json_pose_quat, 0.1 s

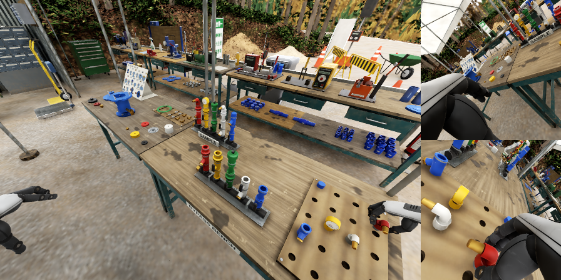R 294 -633 59, 0 0 -100, 91 42 0, 23, tips 15 26 125, 25 63 126, 6 65 125. L 373 389 229, 26 -2 -97, -96 10 -26, 96, tips 15 12 123, 21 -106 124, 4 -106 125. Base. Head -8 38. Camera 134 -12 621, 78 -11 -61, -14 -99 0
{"right": {"position": [0.294, -0.633, 0.059], "rotation": [0.000, -0.537, -0.844, 0.001], "gripper": 0.023, "thumb": [0.015, 0.026, 0.125], "index": [0.025, 0.063, 0.126], "middle": [0.006, 0.065, 0.125]}, "left": {"position": [0.373, 0.389, 0.229], "rotation": [0.089, -0.664, 0.736, -0.096], "gripper": 0.096, "thumb": [0.015, 0.012, 0.123], "index": [0.021, -0.106, 0.124], "middle": [0.004, -0.106, 0.125]}, "base": [0.000, 0.000, 0.000], "head": [-0.139, 0.661]}

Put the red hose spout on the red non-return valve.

{"right": {"position": [0.325, -0.596, 0.083], "rotation": [0.001, -0.537, -0.844, 0.000], "gripper": 0.008, "thumb": [0.016, 0.039, 0.121], "index": [0.023, 0.055, 0.124], "middle": [0.006, 0.060, 0.124]}, "head": [-0.138, 0.661]}
